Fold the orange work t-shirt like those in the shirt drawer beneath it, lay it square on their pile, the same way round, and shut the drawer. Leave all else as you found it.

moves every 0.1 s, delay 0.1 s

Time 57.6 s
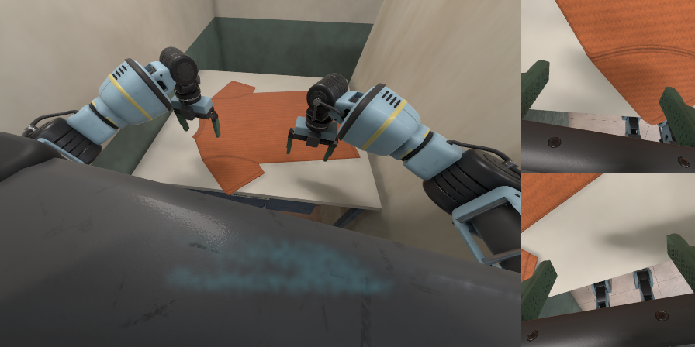C555 R541607349499600500597501475110e594560292 L451604371500600500597500475110e401564316 E515556

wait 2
B499500500
B498500500
B497501501
B496501501
B494501501
B493501501
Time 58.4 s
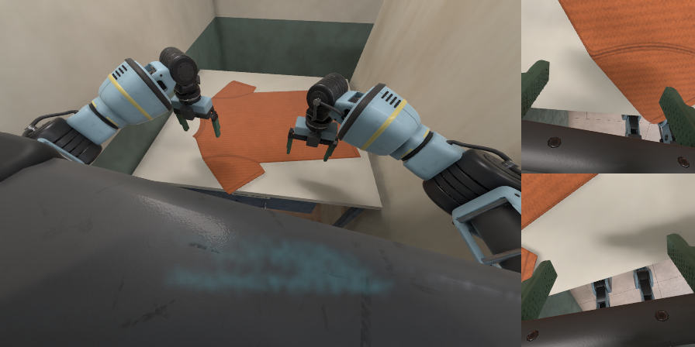C555 R541607349500600500597500475110e594560292 L451604371500600500597500475110e400564315 E515556

B493502502
B493502502
B492502502
B491502502
B490502502
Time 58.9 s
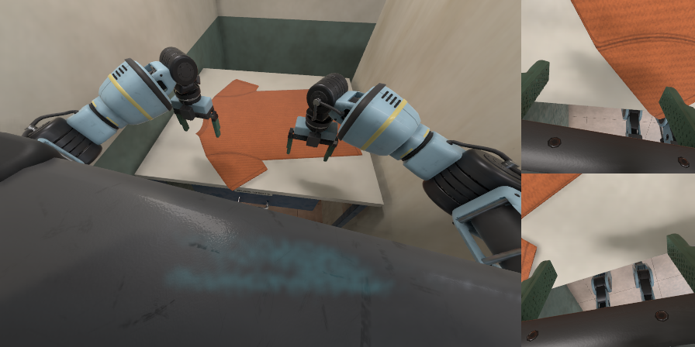C555 R541607349500600500597500475110e593560291 L451604371500600500597500475110e400564315 E515556

B490502502
B490502502
B490502502
B490502502
B490502503
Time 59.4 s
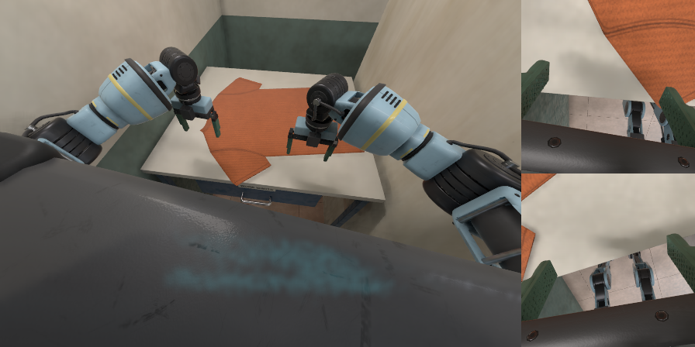C555 R541607349500600500597500475110e593560292 L451604371500600500597500475110e400564315 E515556

B490502503
B490502502
B490502502
B491502502
B492502502
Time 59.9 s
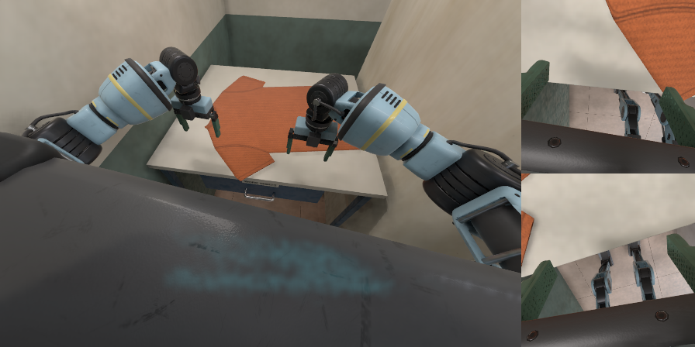C555 R541607349500600500597501475110e593560292 L451604371500600500597500475110e400564316 E515556

B492502501
B493502501
B494501501
B495501502
B496501501
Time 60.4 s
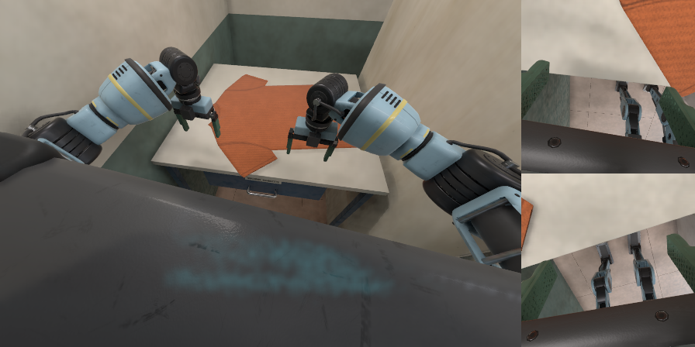C555 R541607349500600500597500475110e594560292 L451604371500600500597500475110e400564316 E515556

B497501501
B498500500
hold
hold
hold
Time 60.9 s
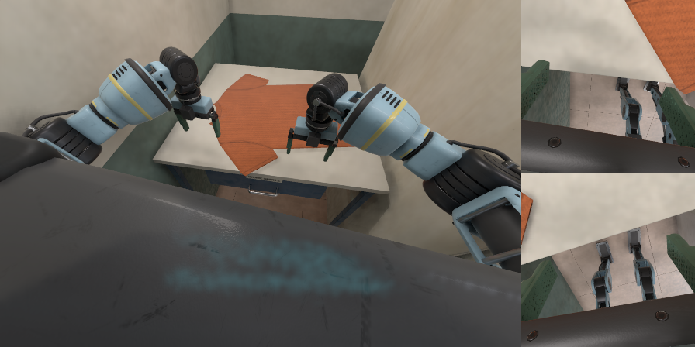C555 R541607349500600500597501475110e594560292 L451603371500600500597500475110e401564316 E515556

hold
hold
hold
hold
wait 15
E509497
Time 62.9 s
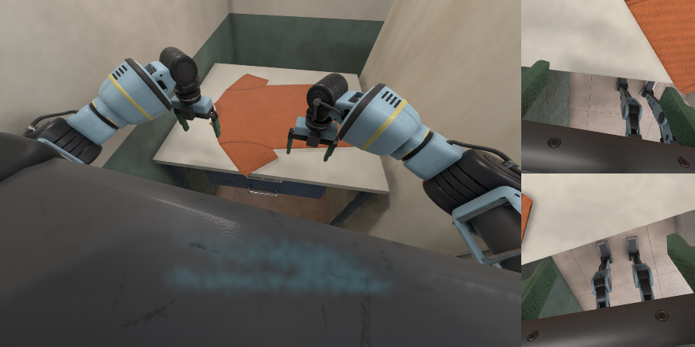C555 R541607349500600500597501475110e594560292 L451604371500600500597500475110e401564316 E515556

E531490
E563479
E596468
E623459
E639454
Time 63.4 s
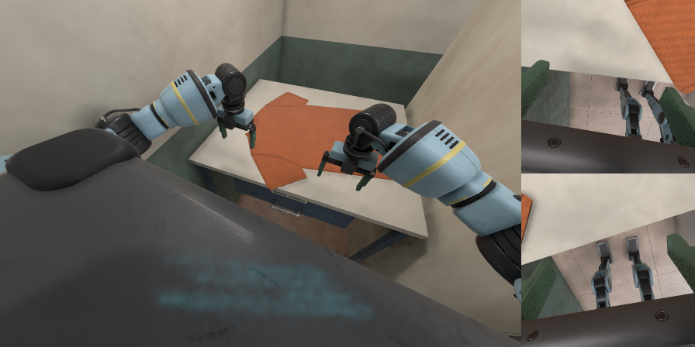C548 R578609327500600500582501443110e608561255 L502605379500600500582500443110e435566345 E536549

E644453
E636455
E616462
E585472
E550483
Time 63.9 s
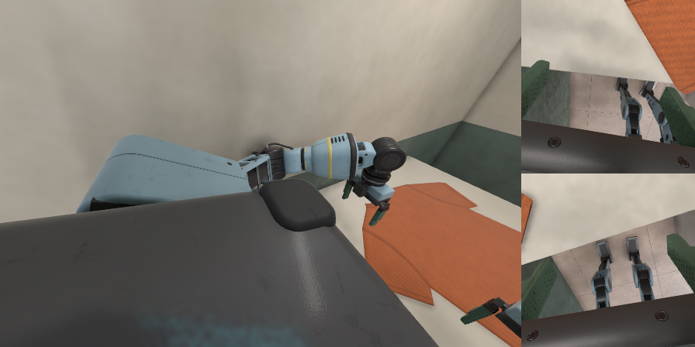C535 R621613255500600501527501404110e598566181 L595610344500600500528500404110e522570360 E575536

hold
hold
hold
hold
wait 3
L501500499501500499500
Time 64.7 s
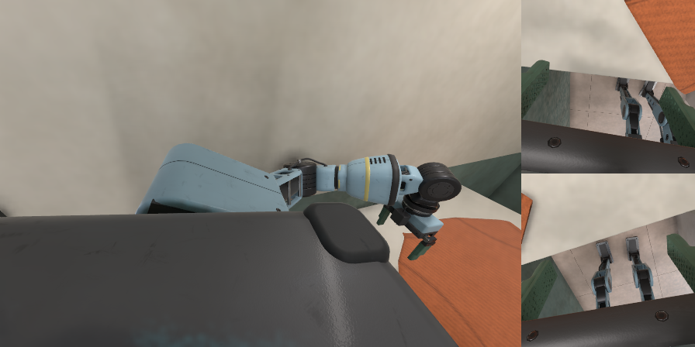C534 R623614245500600501519501402110e594566173 L604610336500600500520500402110e532570358 E580534

L502500498502500496500
L504500496504500492500
L506499493505500488500e493509501
L508496490506500485500e491512500
L508494489506500481500e489512501
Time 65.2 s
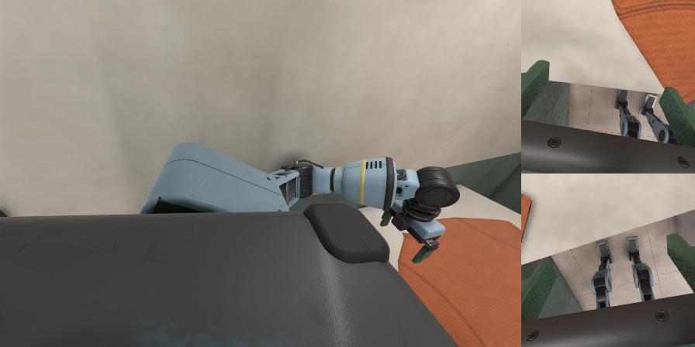C534 R622614245500600501519501402110e594566174 L606609333517598509520505402110e529574359 E580534

L508488487506500478500e487511503
L500500502500500499500
hold
L500501503
R500499503
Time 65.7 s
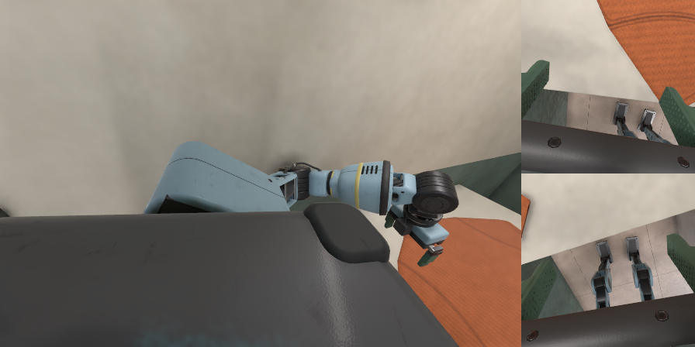C533 R623614245500600501519501402110e594566174 L607609332522597510520506402110e529574359 E580534

hold
L500501503
Le501507496
Le501512494
Le500512494
hold
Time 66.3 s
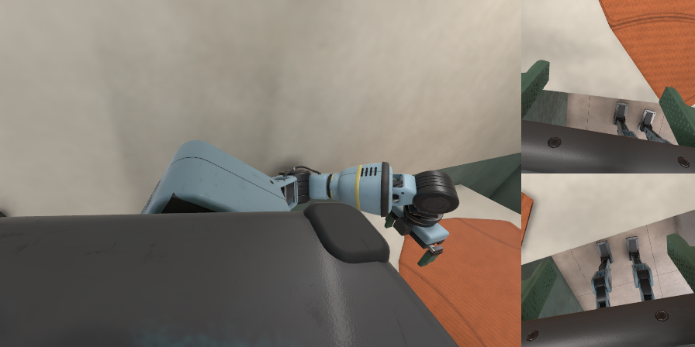C534 R622614245500600500519500402110e594566173 L607609332521597510520506402110e529578356 E580534

hold
hold
hold
hold
Le501509495
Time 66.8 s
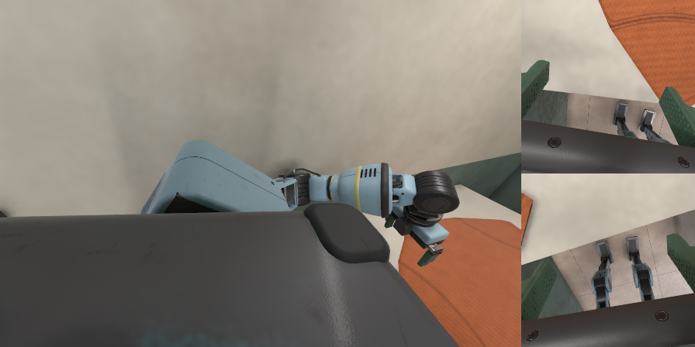C534 R623614245500600500519500402110e594566173 L607609332521597510520506402110e529578356 E580534

Le502518489
L500500500e502521485
Le503520484
Le503520483
Le503520482
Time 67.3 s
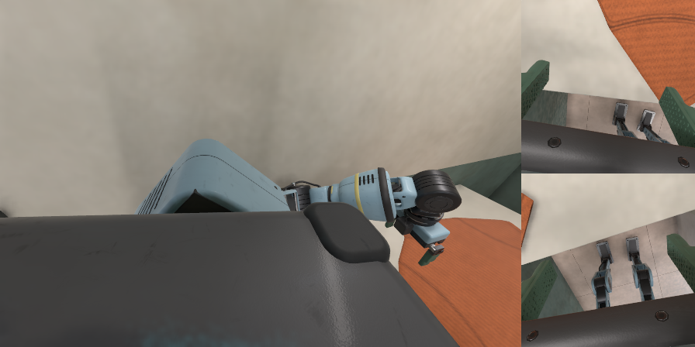C534 R623614245500600500519500402110e594566173 L608609332521597510520505402110e530589348 E580534

L500500500
Le501506495
hold
hold
hold
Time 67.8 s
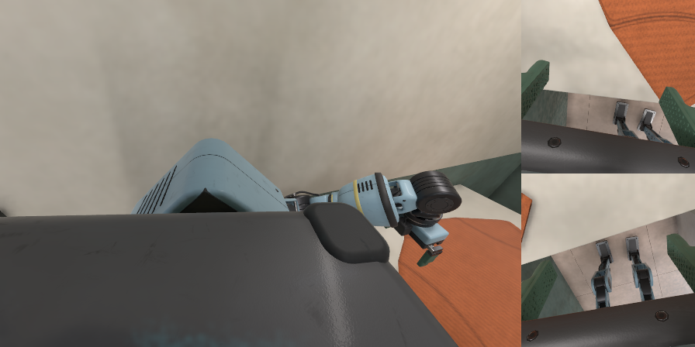C534 R622614245500600501519501402110e594566173 L607609332521597510520506402110e531592345 E580534

L512496496500500493500e500496503
L525493493501501487500e501493504
L530490491501501485500e503496501
L529491491501501484500
L529492491501501484500
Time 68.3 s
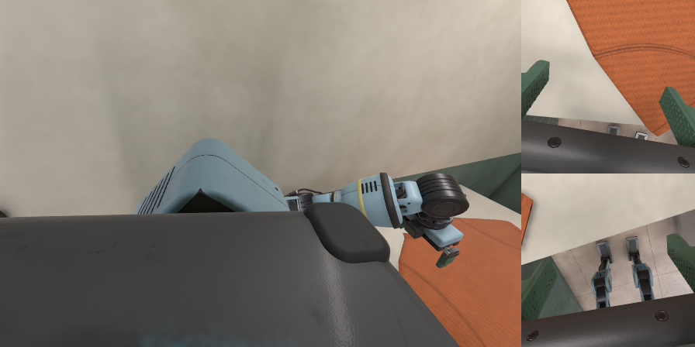C534 R623614245500600500519500402110e594566173 L619605328541590511520503402110e532591345 E580534

L529490491501501484500
L529489491501501484500
L527491491501501485500
L516494495500500491500
L505498499
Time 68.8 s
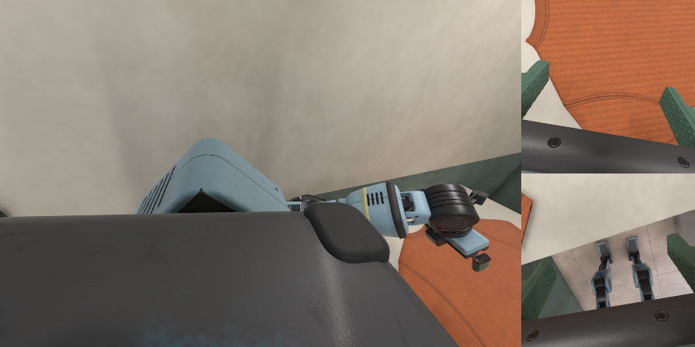C534 R623614245500600501519501402110e594566173 L633601324563577512519500402110e534593342 E580534

L501499500500500499500
hold
hold
Le501509490
Le502517479
Le503520474
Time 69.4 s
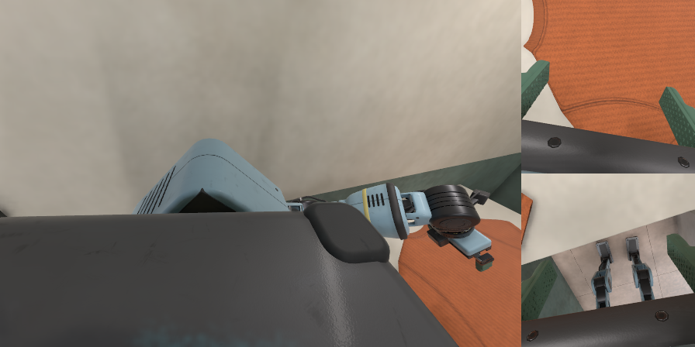C534 R623614245500600500519500402110e594566173 L633600324563576512519500402110e535597337 E580534

Le504518472
Le505517470
Le505515470
Le506513469
Le505509474
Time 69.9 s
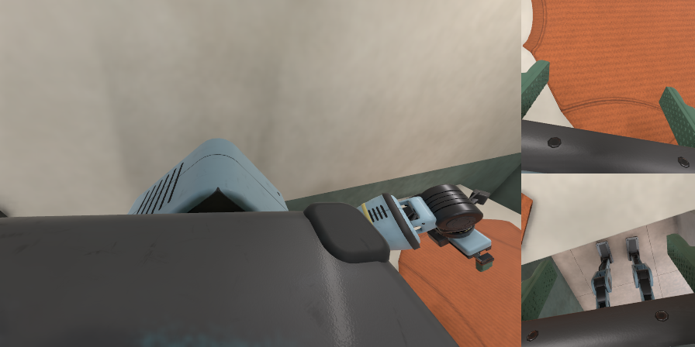C534 R623614245500600500519500402110e594566173 L633601324563576512519500402110e537606321 E580534

hold
hold
hold
hold
hold
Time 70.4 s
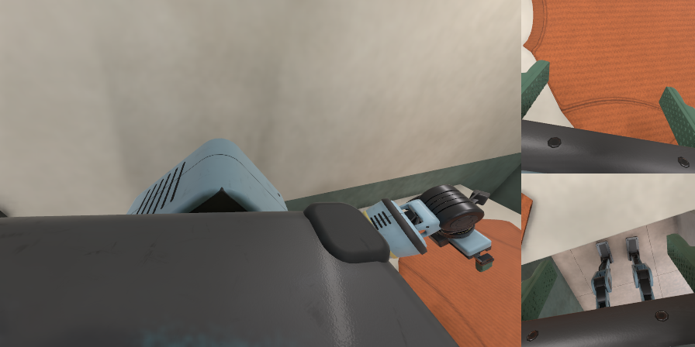C534 R623614245500600500519500402110e594566173 L633601324563576512519500402110e538606318 E580534

E493502
E474507
E446514
E414522
E385529
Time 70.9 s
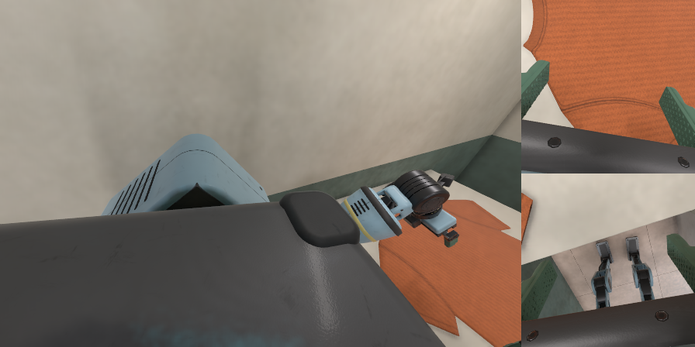C536 R618613268500600500537501407110e603565192 L613599347560576524537500407110e521605324 E569537

E362534
E349538
E345539
E352537
E368533
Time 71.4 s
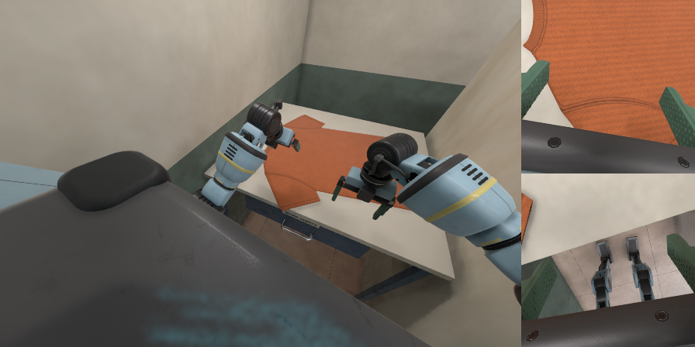C548 R558609340500600500592500461110e601562276 L498596393525576559592500461110e450602311 E524548

E392527
E424519
E457511
hold
hold
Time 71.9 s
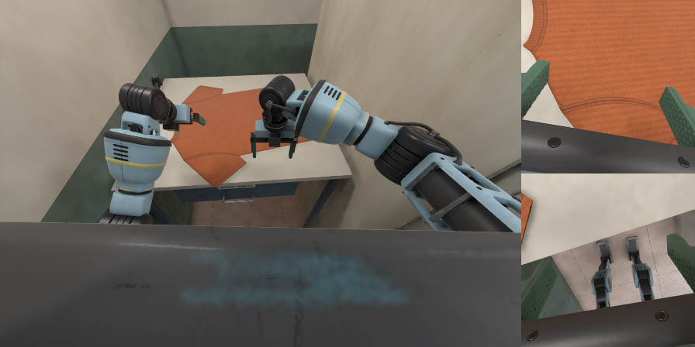C554 R511608354499600500600501500110e576560313 L435594379500576565600500500110e423600285 E500554

hold
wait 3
B498500501
B490502503
B477505507
B462507511
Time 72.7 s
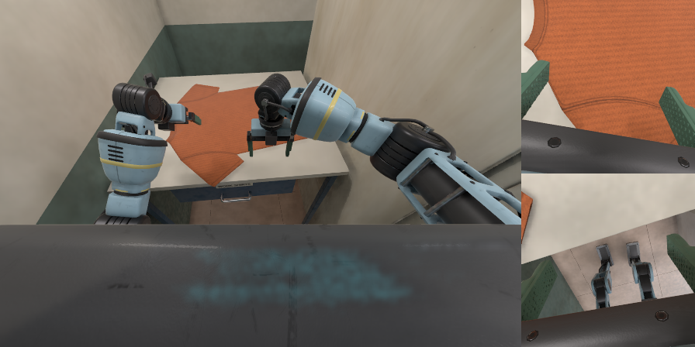C554 R510608354499600500600501501110e575560310 L434595378499577564600500501110e422600281 E500554

B451508515
B444510517
B442510518
B444510517
B449509515
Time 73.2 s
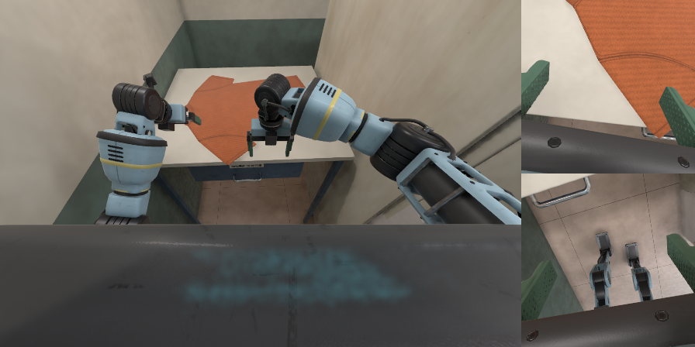C554 R510608354500600500600500501110e575560311 L434594379500576565600500501110e422600281 E500554

B459507512
B472505509
B487502505
hold
hold
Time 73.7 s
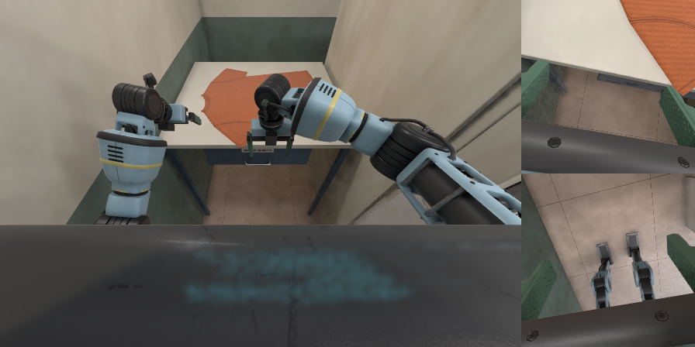C554 R510607354500600501600500501110e576560314 L434594379500576565600500501110e423600286 E500554

hold
hold
hold
hold
hold
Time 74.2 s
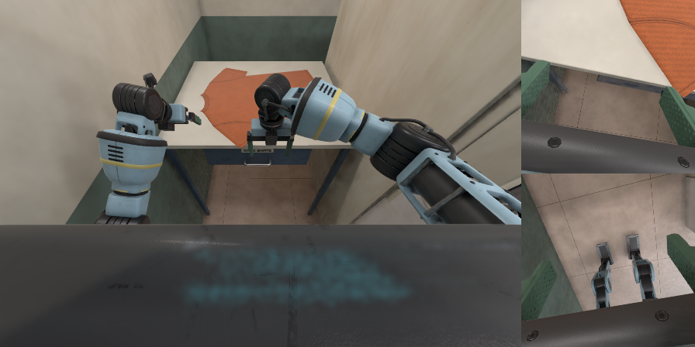C554 R510607354500600500600500501110e576560313 L434594379499576565600500501110e423600285 E500554

hold
hold
hold
R500506500499500500500 L500507500499500500500
R500516499498500500500e504508507 L500518500498500500500e499514501
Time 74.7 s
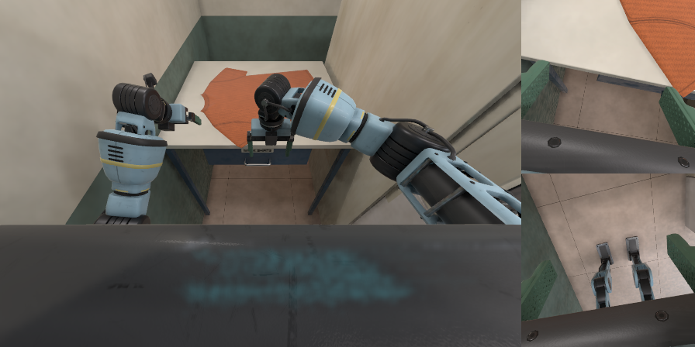C554 R510608354499600500600501501110e576560313 L434594379499576565600500501110e423600284 E500554

R500526498498500500500e508517514 L500527499498500500500e497526503
R500531498e510525516 L500532499e496533504
R500522501e509521514 L500522501e497530505
R500519500e507520512 L499519500e498527506
R500518500e505522511 L499517500e498526507
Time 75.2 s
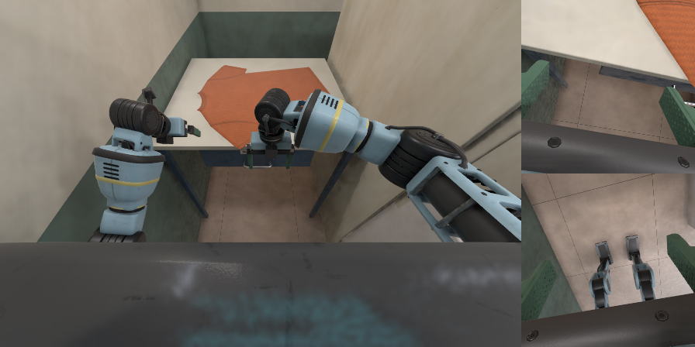C554 R511612342500600498600500501110e580561308 L434599367499578562600500501110e422605274 E500554

R499516501e504521510 L500516501e498525507
R500516501e504520509 L500515501501500500500e498524507
R500516501501500500500e504519508 L500514501e498523506
R500514501e504517507 L500513500501500500500e497522506
R500509502501500500500e503514507 L500508501e497520509
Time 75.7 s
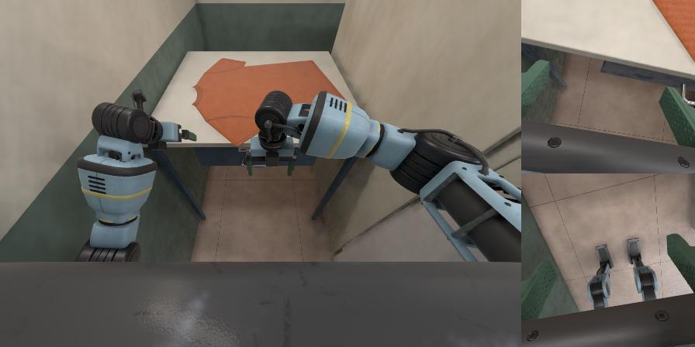C554 R510607333499600499600501501110e582558304 L434594358499577563600500501110e420604269 E500554

R500502502501500500500e502505505 L500501501501500500500e498511507
R500498501501500500500
hold
hold
hold
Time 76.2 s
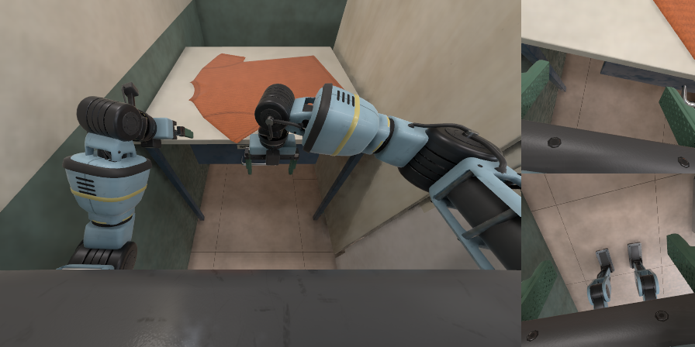C554 R511603332499600500600501501110e583554304 L434589356499576564600500501110e420602269 E500554

R506494508503500500493 L509507499502505505495
R512486516507500500486 L518512499504510509489
R515483519509500500500 L521514499505512511500
R515483518508500500493 L521514499505512511495
R515483519508500500500 L521514499505512511500
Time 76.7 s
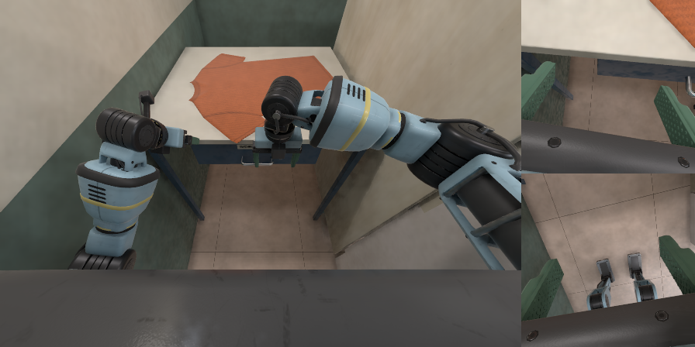C554 R515597338499599510600500501090e588550303 L442594356499573569598514487094e419604264 E500554

R515483519508500500492 L521514499505512511494
R515483519509500500500 L522514499505511510500
R515483519509500499493 L522514499505511510495
R515483519508500499500 L521514499505512511500
R515483518508500500493 L521513499505512511495
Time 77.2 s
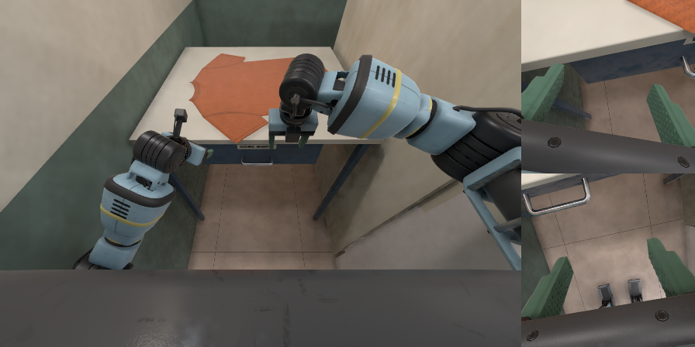C554 R524587349500597526600500501074e594544302 L453601356500566575588535469083e417606260 E500554

R515483519509500500500 L521513499505512511500
R515482519509500500493 L522513498505512511494
R514483519508500500500 L522514498505512510500
R513484517508500500500 L522514499504512510495
R509490511 L521514499504512511500
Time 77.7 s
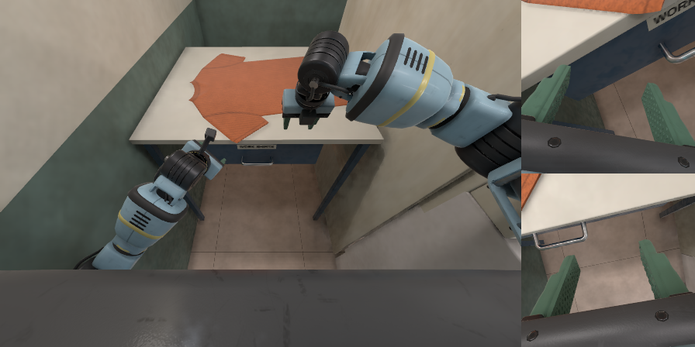C554 R531578359500591541600500501060e600540300 L465609355505560580570555455067e416607258 E500554

L522513499505512511494
R500500500 L522514498505511511500
L522513498505511511495
L522513498505512511500
L522513499505512510495
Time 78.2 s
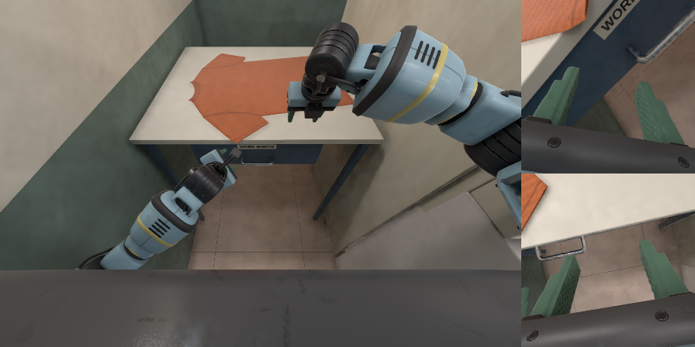C554 R533576361500590543600500501060e600539300 L477616355511554583545572447056e417607259 E500554

L521514499505512510500
L522514498505512511494
L522513498505512511500
L523513498504512511495
L523514498504512511500
